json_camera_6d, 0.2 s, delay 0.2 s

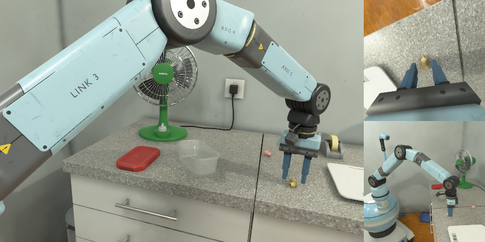R 315 153 752, -4 96 27, -88 -16 45, 38. Camera 1243, 4 -96 -27
{"arm": {"position": [0.315, 0.153, 0.752], "rotation": [-0.472, 0.224, -0.853, -0.881, -0.159, 0.446], "gripper": 0.038}}

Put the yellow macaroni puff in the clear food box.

{"arm": {"position": [0.314, 0.168, 0.757], "rotation": [-0.472, 0.226, -0.852, -0.881, -0.158, 0.446], "gripper": 0.038}}
